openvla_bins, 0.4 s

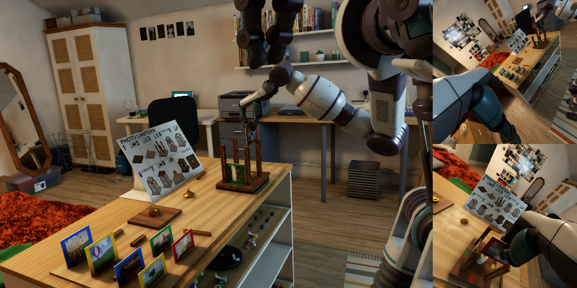R 141 -71 1378, 3 94 35, -85 -17 50, 0, tips 20 48 152, 33 64 154, 8 65 154. L 94 -86 280, 8 96 25, 59 16 -79, 119, tips 22 14 152, 30 -130 154, 6 -130 154. Base. Camera 568, -8 -96 -25

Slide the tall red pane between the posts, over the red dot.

129 133 131 121 127 133 0 128 128 128 128 128 128 128 128 128 128 128 128 128 128 128 255 128 128 128 128 128 128 128 128 128 128 128 128
